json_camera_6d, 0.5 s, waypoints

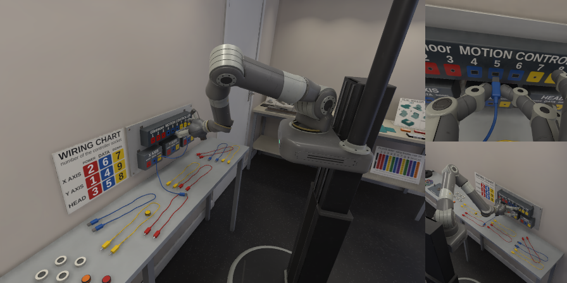R -175 -52 1211, -81 12 58, 49 -40 77, 8, tips 0 -17 175, 30 95 176, 0 14 177, -30 96 176. Base. Camera 1523, 6 -91 -41
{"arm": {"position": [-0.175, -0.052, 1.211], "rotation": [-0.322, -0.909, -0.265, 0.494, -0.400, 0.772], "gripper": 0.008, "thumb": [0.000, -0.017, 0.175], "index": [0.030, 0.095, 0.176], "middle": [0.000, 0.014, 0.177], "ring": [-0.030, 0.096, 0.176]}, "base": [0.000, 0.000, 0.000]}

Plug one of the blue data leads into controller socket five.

{"arm": {"position": [-0.187, -0.055, 1.216], "rotation": [-0.338, -0.910, -0.240, 0.501, -0.390, 0.773], "gripper": 0.000, "thumb": [0.000, 0.011, 0.160], "index": [0.030, 0.095, 0.176], "middle": [0.000, -0.029, 0.150], "ring": [-0.030, 0.096, 0.176]}, "base": [0.000, 0.000, -0.001]}
